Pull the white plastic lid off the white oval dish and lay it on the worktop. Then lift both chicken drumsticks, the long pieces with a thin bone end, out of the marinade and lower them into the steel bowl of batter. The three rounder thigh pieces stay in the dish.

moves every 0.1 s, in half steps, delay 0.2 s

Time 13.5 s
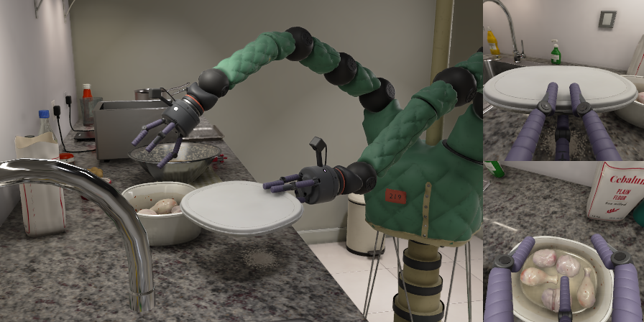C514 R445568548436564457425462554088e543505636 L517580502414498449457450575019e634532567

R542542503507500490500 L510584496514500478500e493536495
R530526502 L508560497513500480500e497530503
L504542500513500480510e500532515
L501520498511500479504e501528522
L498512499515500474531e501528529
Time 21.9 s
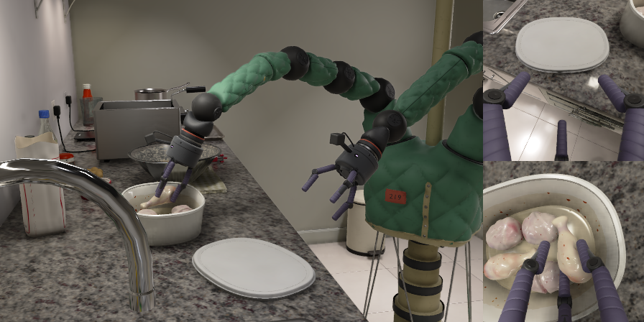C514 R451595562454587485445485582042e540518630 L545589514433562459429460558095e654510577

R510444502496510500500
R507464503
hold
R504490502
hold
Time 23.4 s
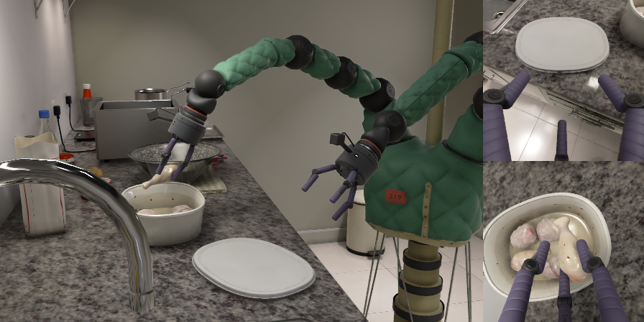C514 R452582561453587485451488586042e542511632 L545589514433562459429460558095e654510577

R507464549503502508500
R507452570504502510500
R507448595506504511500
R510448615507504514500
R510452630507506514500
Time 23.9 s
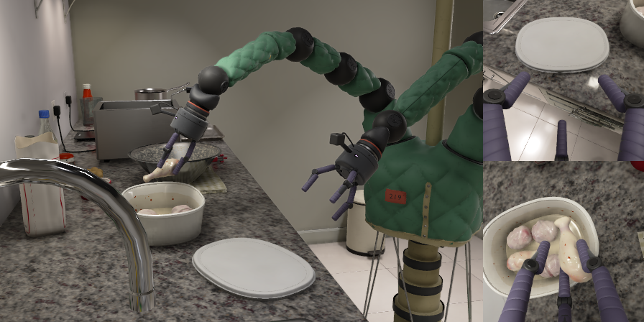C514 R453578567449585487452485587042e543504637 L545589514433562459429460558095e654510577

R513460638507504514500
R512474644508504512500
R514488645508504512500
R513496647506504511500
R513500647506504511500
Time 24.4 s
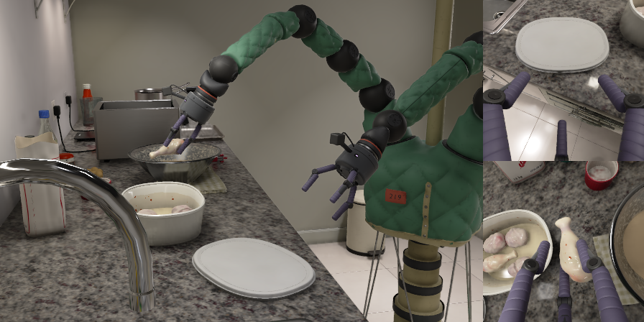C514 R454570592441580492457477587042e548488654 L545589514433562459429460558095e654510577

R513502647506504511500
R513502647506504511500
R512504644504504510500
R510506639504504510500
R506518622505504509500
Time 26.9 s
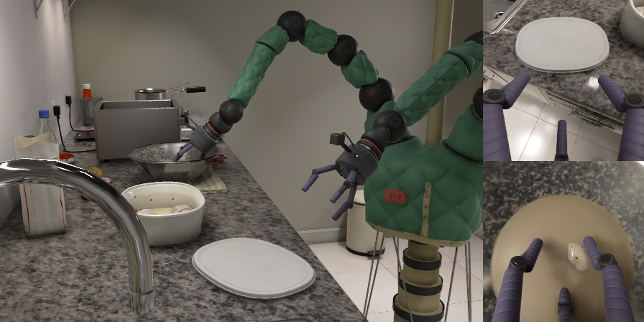C514 R449601649429570501466464587062e543492678 L545589514433562459429460558095e654510577

R511464494501498498500
R519436491499498497500
R526412485497496497500
R531396472495494496500
R535390454494492493500
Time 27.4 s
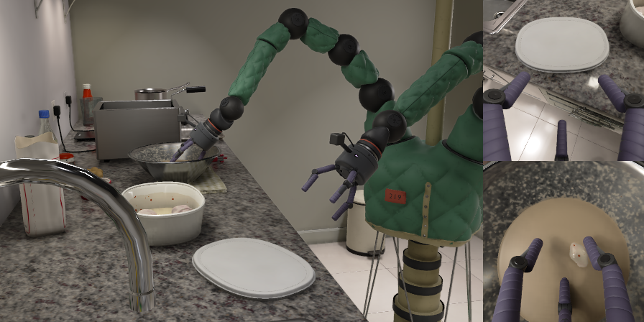C514 R450597648429571501465465587062e545489678 L545589514433562459429461558095e654510577

R531406426493490491500
R525430400492488488500
R518462375492486488500
R511480361490484487500
R508492353490484487500
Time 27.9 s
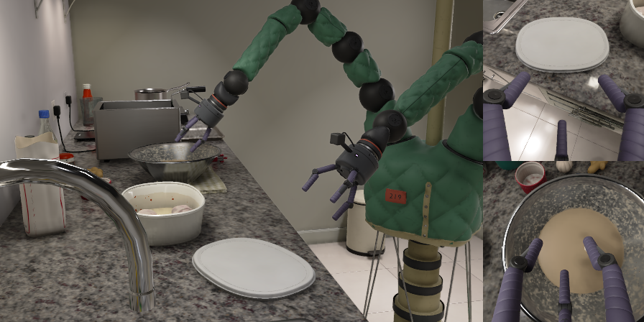C514 R456578638433574494459470586062e554478679 L545589514433562459429460558095e654510577

R509496352490484487500
R510500350490484487500
R510500350490484487500
R508500349488484486500
R507500351488484486500
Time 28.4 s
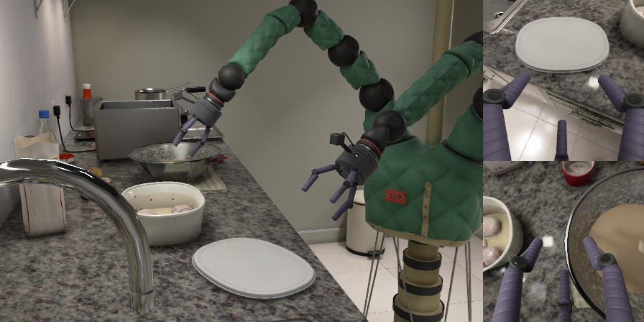C514 R457577610441579483448479583062e550482668 L545589514433562459429461558095e654510577

R507500351488484488500
R509500352489484489500
R509498352489486489500
R509500352490486487497
R509510356489484489500
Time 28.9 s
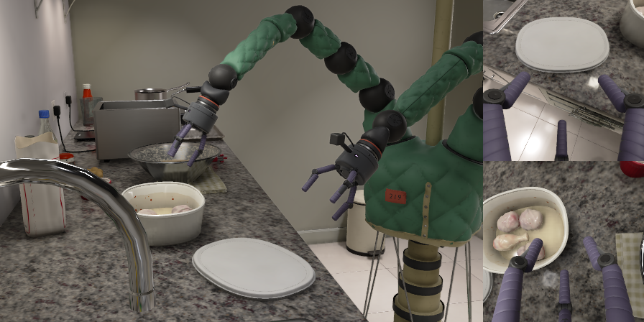C514 R458578580451582472438489578062e545491653 L545589514433562459429461558095e654510577

R510524365489484489497
R511546387489486489500
R510562411491488492500
R509564439492492492500
R508554462493494495500
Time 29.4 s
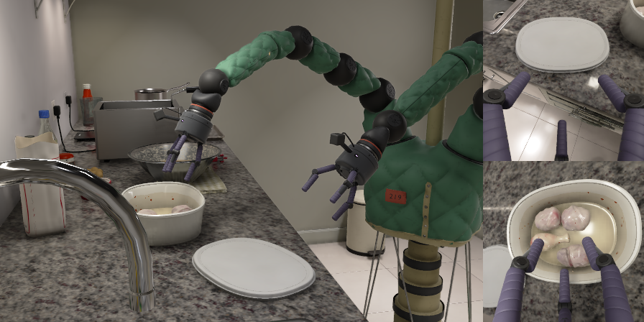C514 R459581552461584463430500572059e542506636 L545589514433562459429460558095e654510577

R504532480
hold
hold
hold
hold
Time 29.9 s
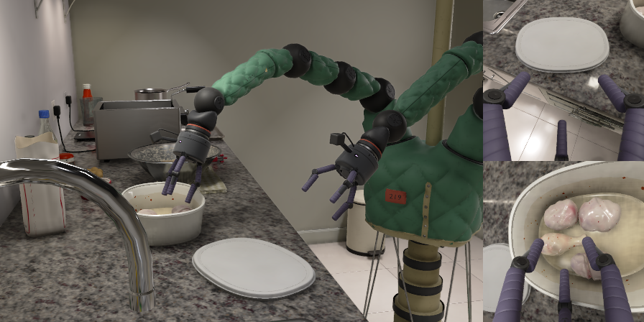C514 R460592543466584458427505569059e540517630 L545589514433562459429460558095e654510577

hold
hold
hold
hold
hold
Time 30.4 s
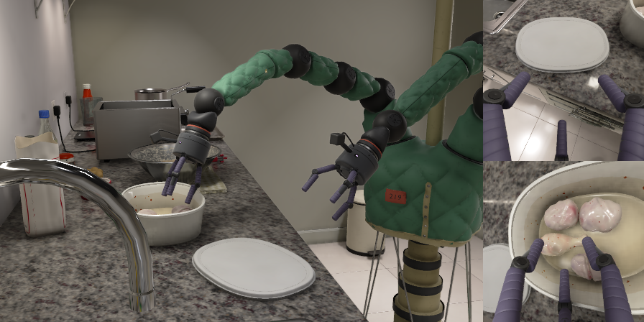C514 R460592543466584458427505569059e540518629 L545589514433562459429460558095e654510577

hold
R504510500
R503526497502498501500
R504542486
R503548473
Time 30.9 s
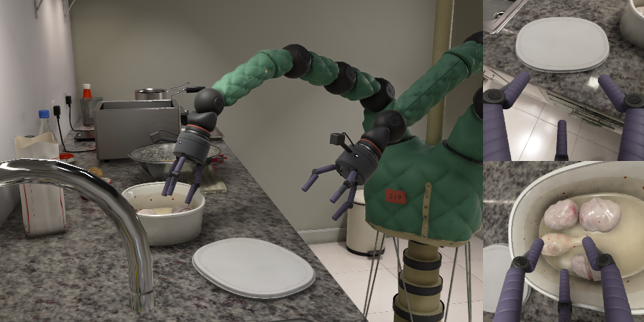C514 R460592543466584458427505569059e540518629 L545589514433562459429460558095e654510577

R502550464500500500500
R504548460
R503544462
R503536467
R505524478
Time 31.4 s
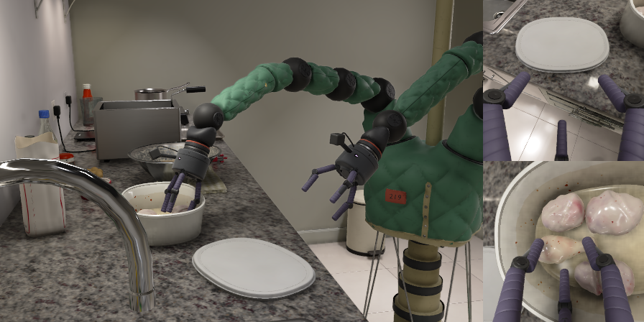C514 R460602538467585458427505568059e540529624 L545589514433562459429460558095e654510577

hold
hold
R506502502500500500482
hold
hold
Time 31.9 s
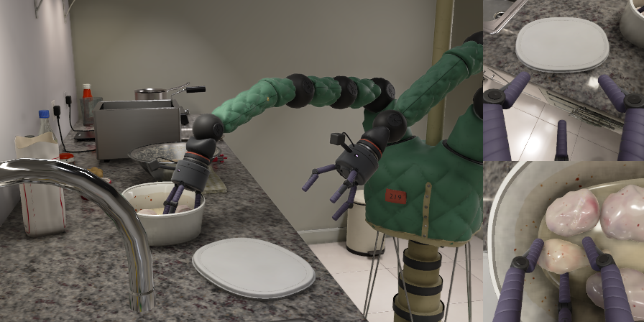C514 R459606533467584458427505568059e542538620 L545589514433562459429460558095e654510577

hold
hold
hold
hold
hold
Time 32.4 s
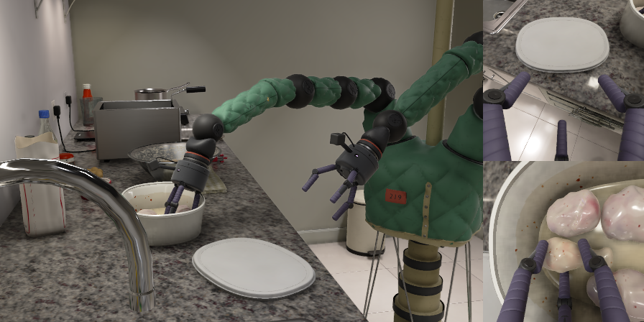C514 R459606533466584458427505568045e542538619 L545589514433562459429460558095e654510577

hold
R506494511
R506482522
R506464537
R506444548502500501500
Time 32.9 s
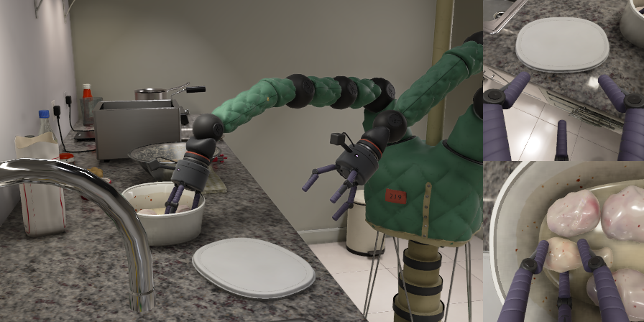C514 R459606533466584458427505568045e542538620 L545589514433562459429460558095e654510577

R506424553503500503500
R506412553505500504500
R505408544508498508500
R502408536509498508500
R502420525509498508500
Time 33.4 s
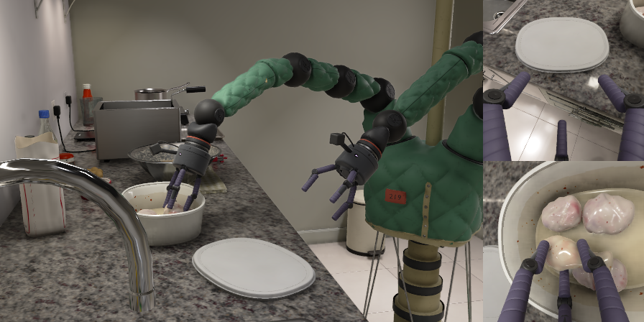C514 R460597541466584459427503568044e540522627 L545589514433562459429460558095e654510577

R503438519508498508500
R503458512
hold
hold
hold
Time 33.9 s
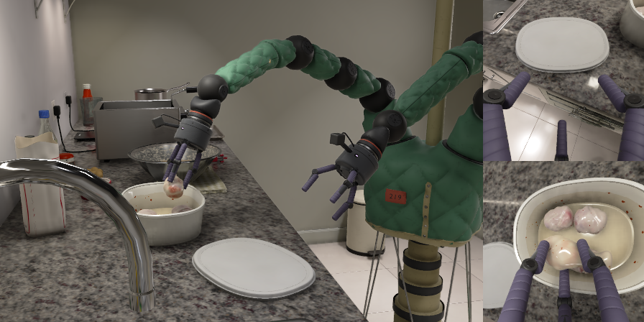C514 R460583547462585463426496567044e542511631 L545589514433562459429460558094e654510577

hold
hold
hold
hold
hold
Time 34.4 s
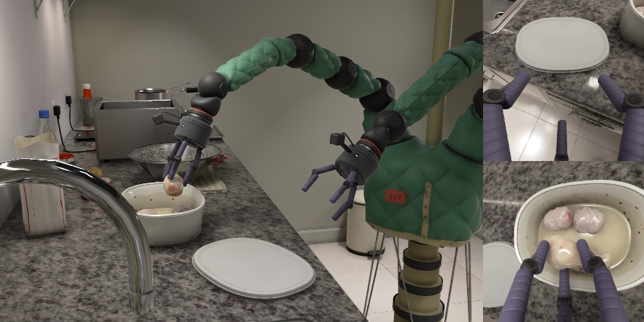C514 R460582547461585463426495567044e543510631 L545589514433562459429460558095e654510577

hold
hold
hold
hold
hold
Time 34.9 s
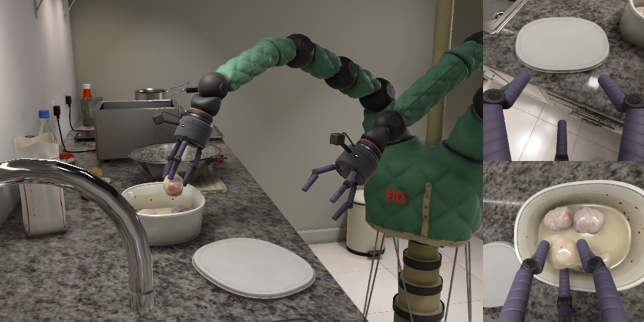C514 R460582547461585463426495567044e543510631 L545589514433562459429460558095e654510577

hold
hold
hold
R503490512500504500500
R502484527500510500500
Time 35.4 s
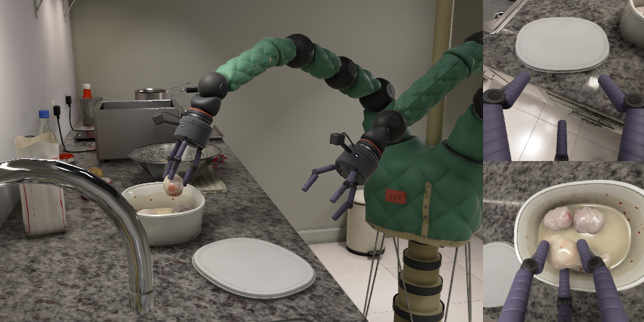C514 R460582547461585463426495567044e543510631 L545589514433562459429460558095e654510577

R498476549502520501500
R497470568501528503500
R496466592501538503500
R495462609501544503500
R492464625501550503500
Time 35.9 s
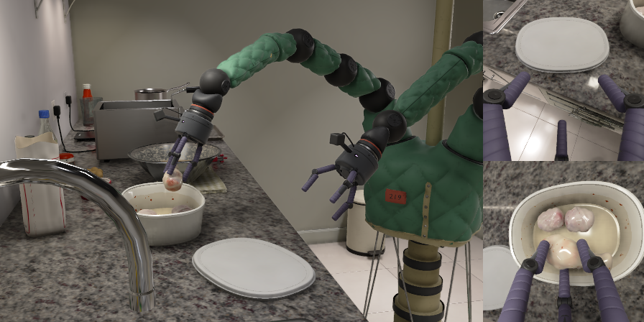C514 R459580553458585467432495573044e543505635 L545589514433562459429460558095e654510577

R492466636501552503500
R492474642503552503500
R492478647503552503500
R492486651503550503500
R490492655501550503500
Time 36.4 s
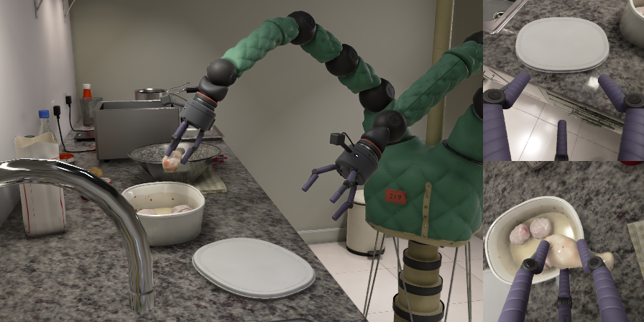C514 R457574577448584482459494591044e546493647 L545589514433562459429460558095e654510577

R490496655502550501500
R490498655502550501500
R490496655502550501500
R492498651503548503500
R492504640503544503500
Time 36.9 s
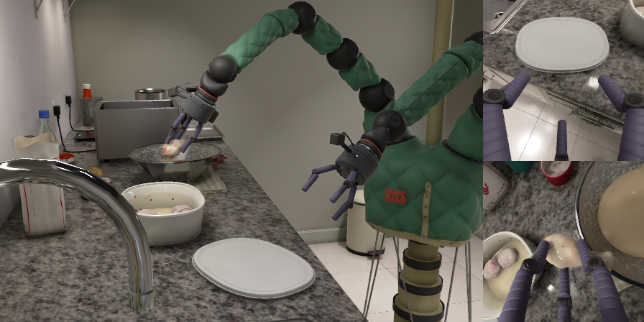C514 R454573607444583502492492599044e548486659 L545589514433562459429460558095e654510577

R493516623503540503500
R490542596502532501500
R486566568502526501500
R485584541502518501500
R485588526501512503500
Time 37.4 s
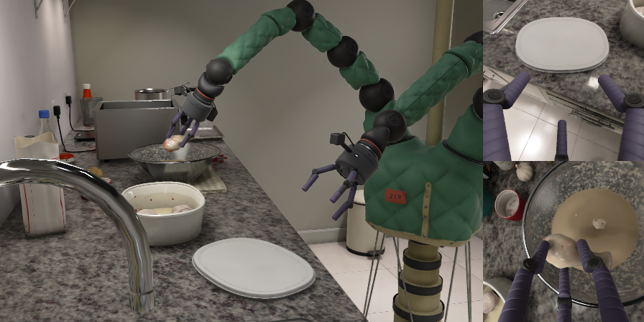C514 R452576633446582519521492597044e548485668 L545589514433562459429460558095e654510577

R487582514499508502500
R489572511
R491558505
R494548504500500500519
R497532503
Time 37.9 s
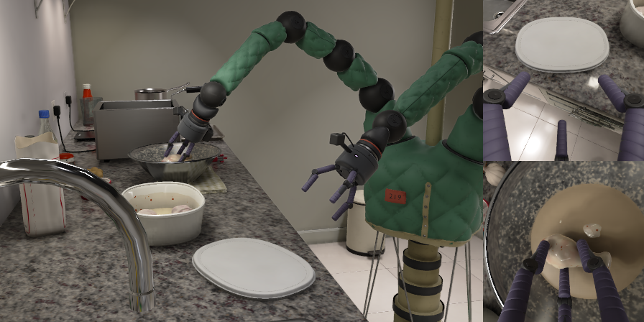C514 R448593639448582524530491595044e541494666 L545589514433562459429460558095e654510577

hold
hold
hold
hold
hold
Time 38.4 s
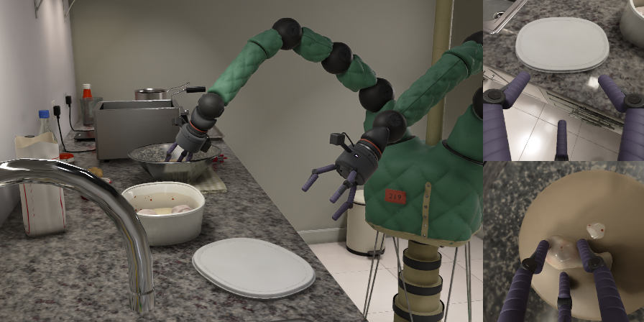C514 R447600640448582524530491595050e538498665 L545589514433562459429460558095e654510577

hold
hold
hold
R506482501
R509466499
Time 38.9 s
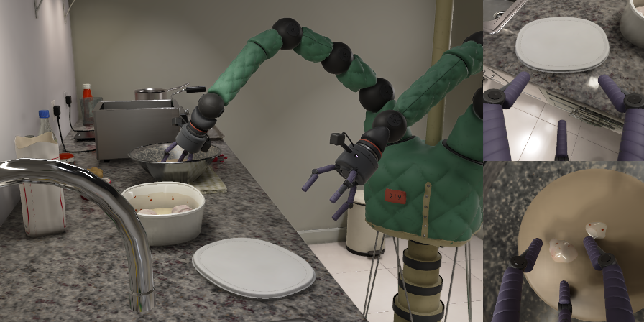C514 R447600640448582524530491595063e538498665 L545589514433562459429460558095e654510577

R512442497
R518424493
R529402488
R541390485500500500507
R559390475
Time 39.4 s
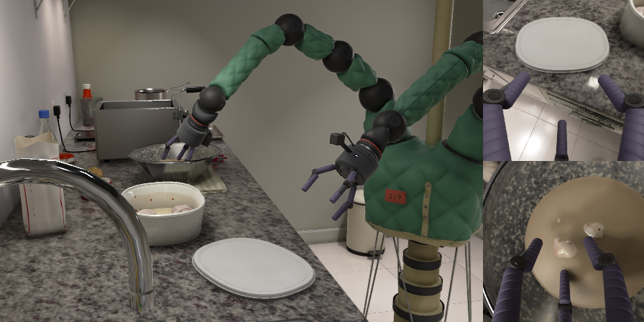C514 R448593639448582524530492595063e541494666 L545589514433562459429460558095e654510577

R573398470500500500513
R580416465
R578432466500500500506
R566452472
R550466480
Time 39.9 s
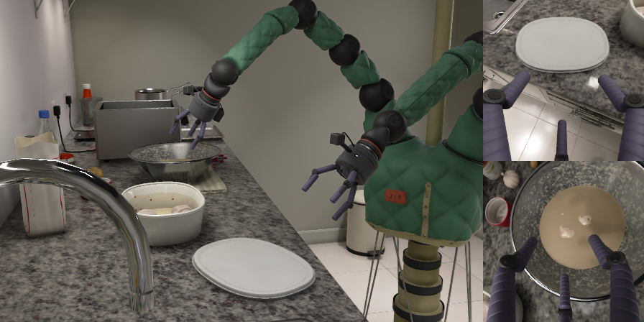C514 R459574634447582524530492595076e551481668 L545589514433562459429460558095e654510577

R531478487
hold
hold
hold
hold
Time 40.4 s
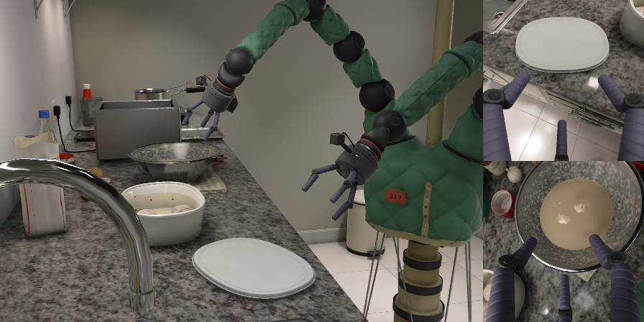C514 R468567630448582524530492595077e557477669 L545589514433562459429460558095e654510577

hold
hold
hold
hold
hold
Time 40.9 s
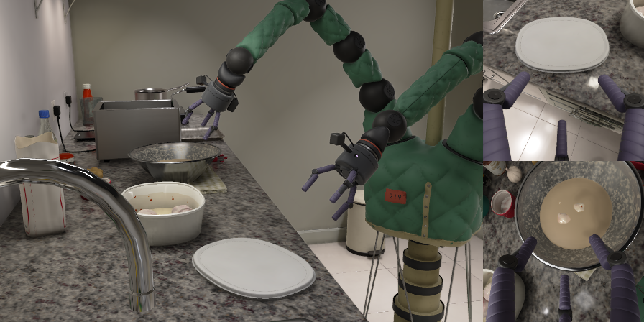C514 R468567630448582524530492595077e557476669 L545589514433562459429460558095e654510577

hold
hold
hold
hold
hold
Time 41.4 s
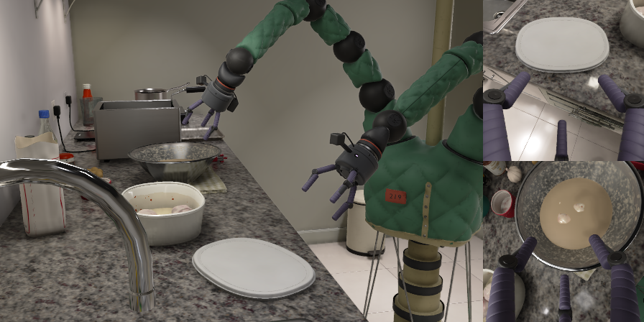C514 R468567630448582524530492595077e557477669 L545589514433562459429460558095e654510577

hold
hold
hold
